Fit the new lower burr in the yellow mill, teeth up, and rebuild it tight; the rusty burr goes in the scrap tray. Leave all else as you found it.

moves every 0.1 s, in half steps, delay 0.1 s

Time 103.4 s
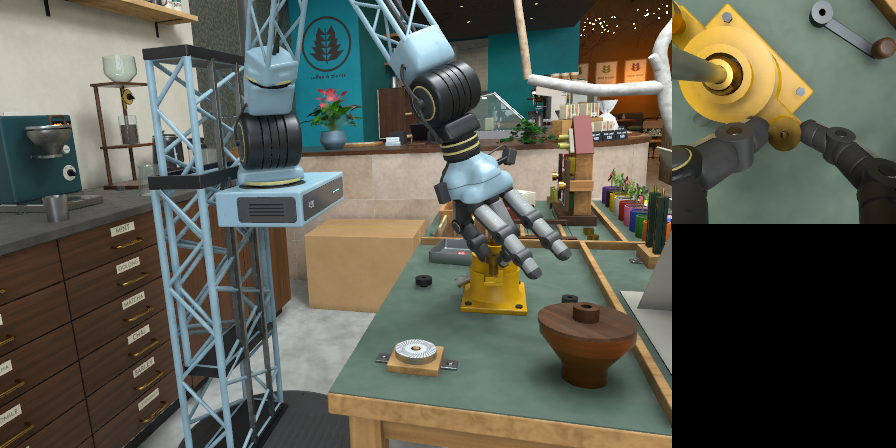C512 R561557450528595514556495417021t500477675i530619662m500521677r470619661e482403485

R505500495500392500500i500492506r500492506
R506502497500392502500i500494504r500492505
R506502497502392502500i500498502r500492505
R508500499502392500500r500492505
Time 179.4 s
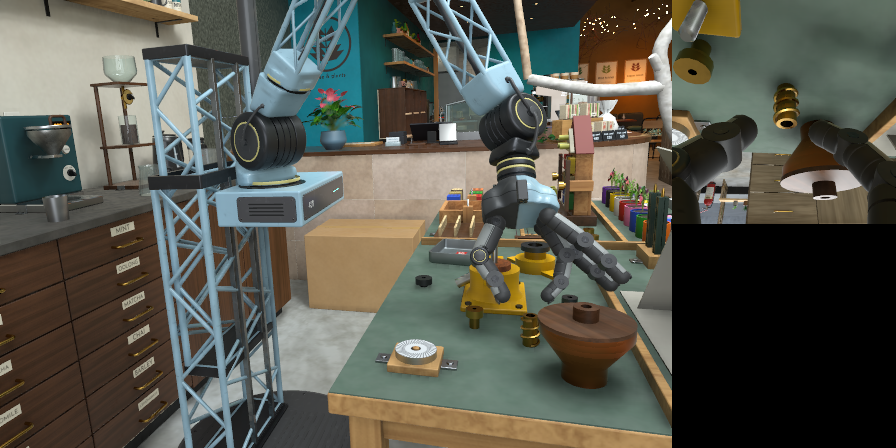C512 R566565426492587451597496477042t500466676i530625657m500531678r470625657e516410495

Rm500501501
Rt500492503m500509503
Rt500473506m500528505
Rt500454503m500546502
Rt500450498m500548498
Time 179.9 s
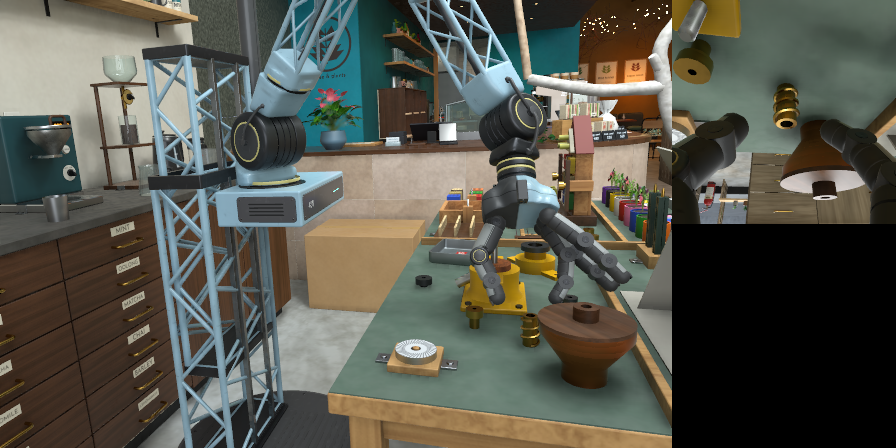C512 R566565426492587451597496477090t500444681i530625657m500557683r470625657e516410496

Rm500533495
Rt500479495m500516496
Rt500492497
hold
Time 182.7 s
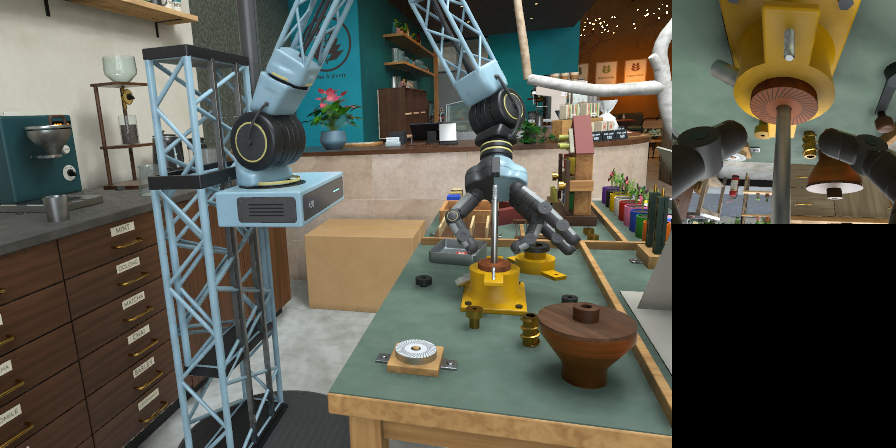C512 R567560465484585450595500469053t500460664i530625657m500537664r470625657e517404514

Rt500499500i500500499m500500499r500500501
R500502498t500501500i500500499m500498499
R500510498t500500497i500502498m500504501r500501499
R498522500500502500500i500501500e514512486
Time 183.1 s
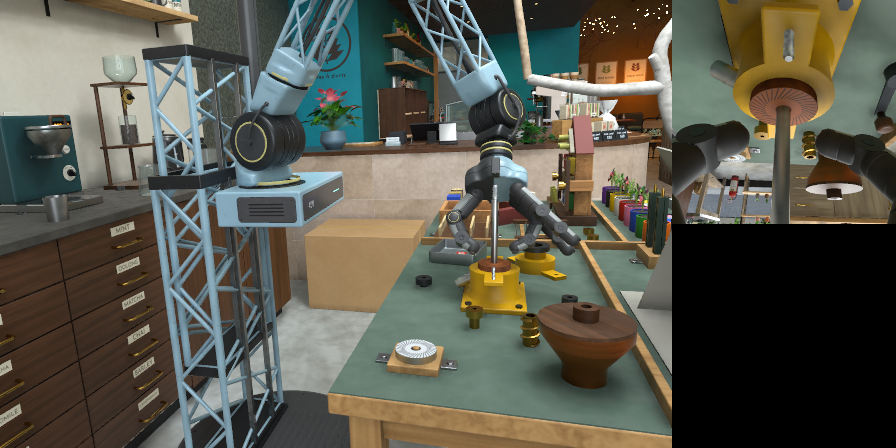C512 R567561465484585450595500469050t500462663i530624657m500535663r470623659e518404514

R498528500r500502498
R500526498r500503497
R500514500
R500504502
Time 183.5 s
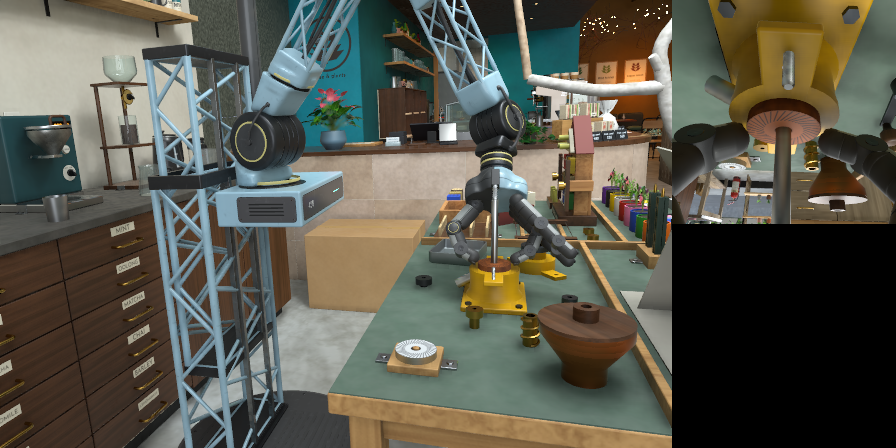C512 R567566465483585450595500468052t500461662i530625657m500537664r470622659e522407512

hold
R500500500
Rt500502496m500498497r500503497
R500500500500498500500t500505496m500495497
Rm500495497
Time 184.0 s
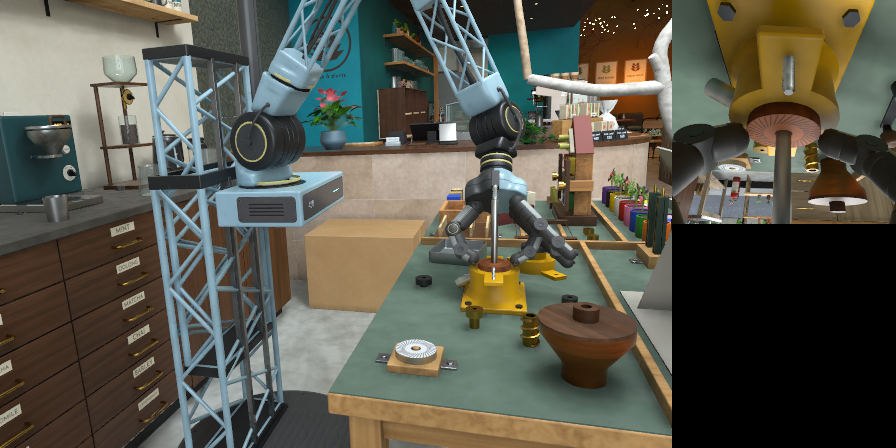C512 R567566465483585450595500468050t500462661i530624657m500536662r470622660e522407512

Rt500502499m500496499r500503497
Rt500501502m500496499r500503498
Ri500498502m500495498r500501499
Rt500504500i500497503m500494497r500499500
Ri500496503m500493497r500496503
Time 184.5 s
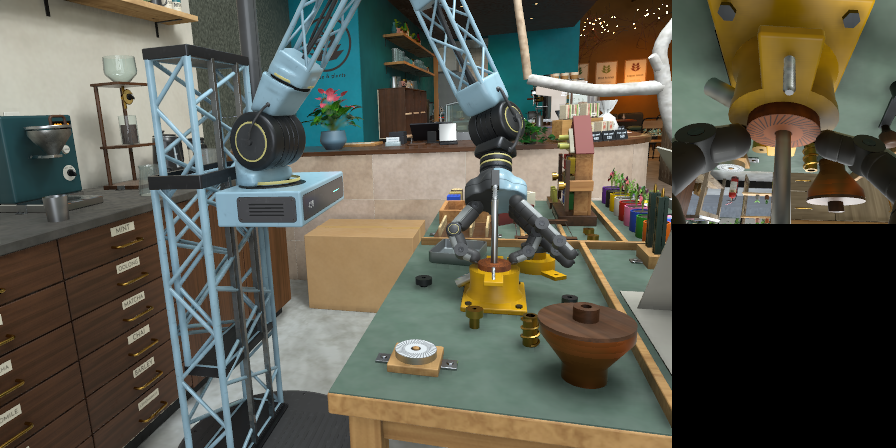C512 R567566465484585450595500469047t500463660i530624658m500534661r470622659e521407512

R500502498500502500500t500505498i500496503m500492497r500494505
Rt500506497i500497502m500491496r500494505
R500500500500500500500i500494504m500490496r500495504
Ri500494504r500496503
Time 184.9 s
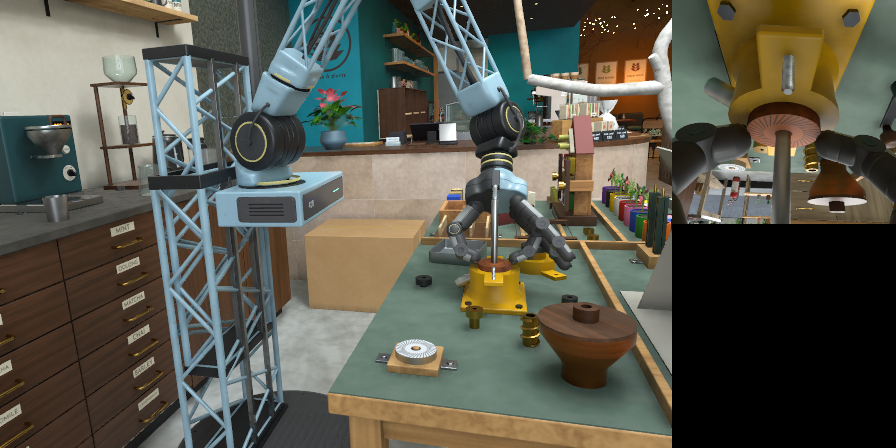C512 R567566465483585450595500468047t500463660i530619662m500534661r470617663e522407512

R500496500t500507497i500495504m500489495r500497502
R500494500
R500492500t500508497i500497502m500487495r500497501
R500490500
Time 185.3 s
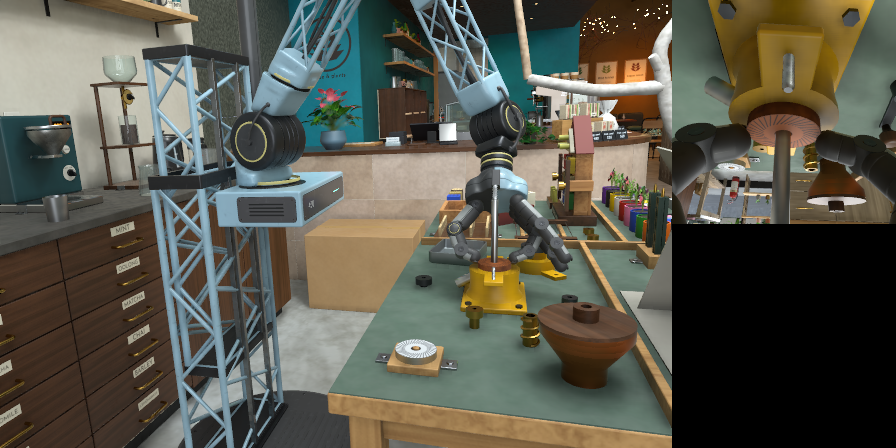C512 R567565465483585450595500469047t500463660i530613666m500534661r470612667e521406512

R500484500t500510496i500497502m500486494r500498501
R500464500
R500440500t500511496i500498501m500484494r500498502
R500420500
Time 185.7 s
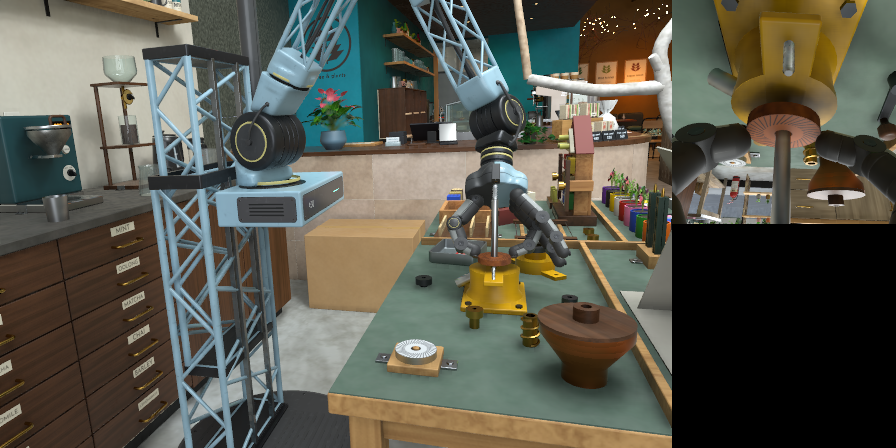C512 R567561465483585450595500469047t500463660i530610668m500534660r470610668e518404513

R500412500t500512495i500498501m500482493r500498502
R500410500
R500412500t500513494i500498502m500481492r500497501
R500412502
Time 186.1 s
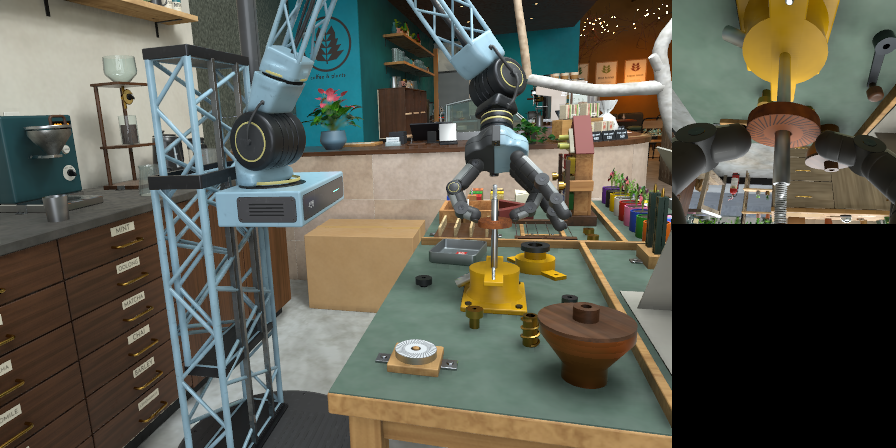C512 R567541465484585450595500469047t500463660i530608669m500534661r470608670e503395521

R500414502t500514494i500497502m500480491r500498501
R500422512502506500500
R500440526504512499500t500515494i500498501m500478491r500498501
R501474552506520497500i500498501m500477490r500497502
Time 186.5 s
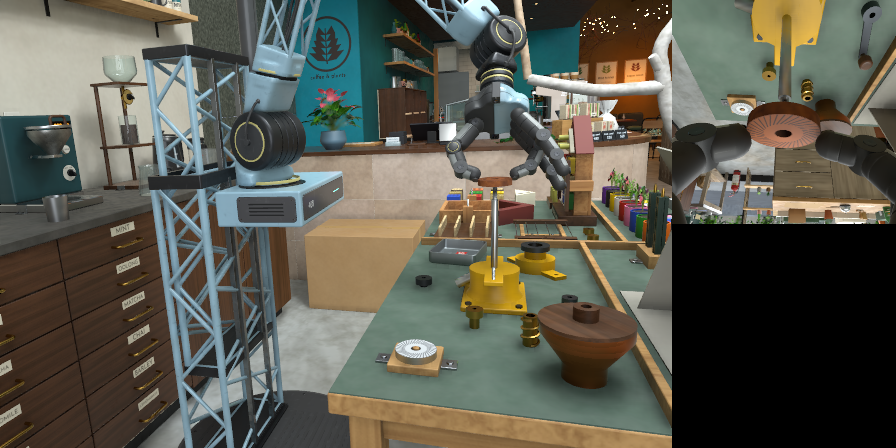C512 R567524467483585451594500466047t500463660i530605671m500534660r470606671e493390527

R503508578510528497500t500516493i500498501
R501538597513536494500e523508493
R502556603515544492500t500517492i500497501m500475489r500498501
R500564601517550490500t500518491i500497501m500474488r500497501
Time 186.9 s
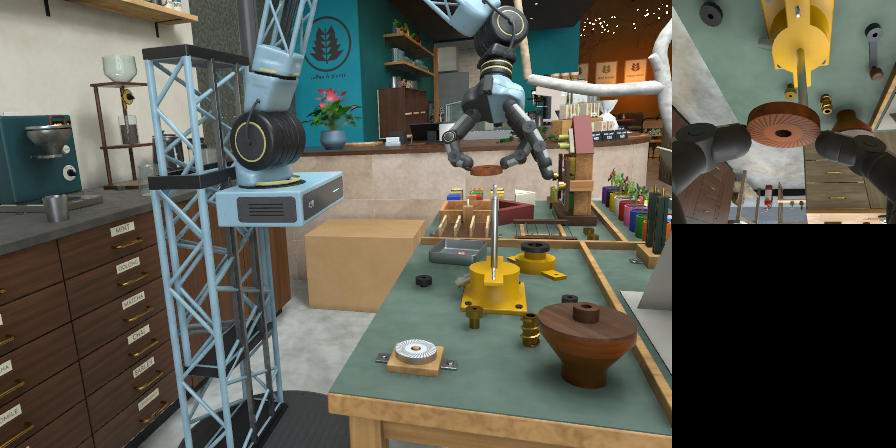C512 R567527484477589462584499446047t500463660i530603672m500534660r470603672e496391527

R500570601516552488500
R499572597516552484500t500519490i500498501m500472488r500498501
R497574595514552482500
R497578595512552482500t500520489i500498501m500471486r500498501
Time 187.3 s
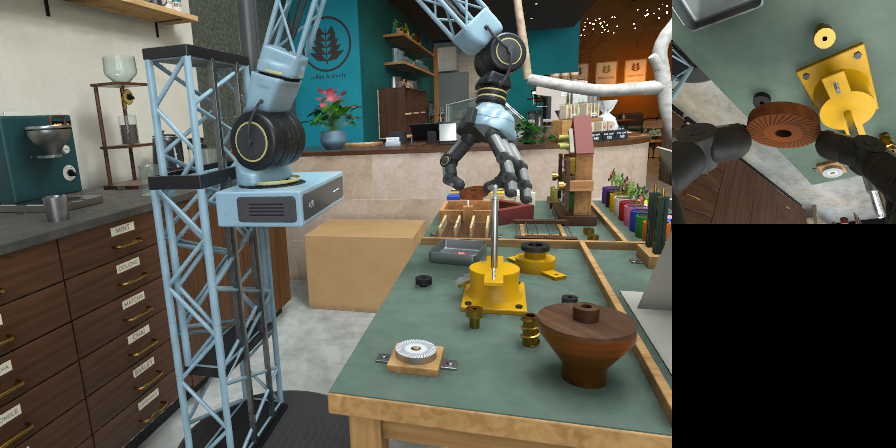C512 R567540503475594479563499422047t500463660i530600673m500534661r470600673e502393526

R499580593512550482500i500498501m500470485
R498582589510544482500i500498501m500469484r500497501
R497582579506536485500
R496574561505526489500t500521489i500497502m500467483r500498501
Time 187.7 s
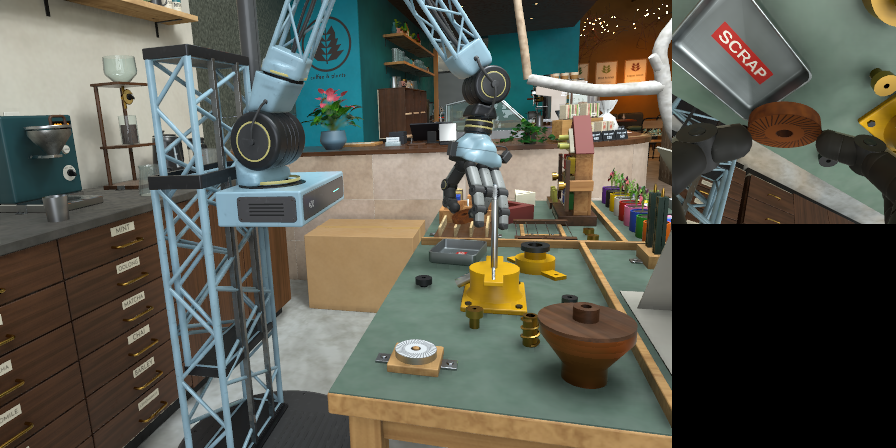C512 R566557523481598493531499405047t500464660i530598674m500534661r470598674e509396527

R499558538503516494500
R498532516501508496500r500498501
hold
hold
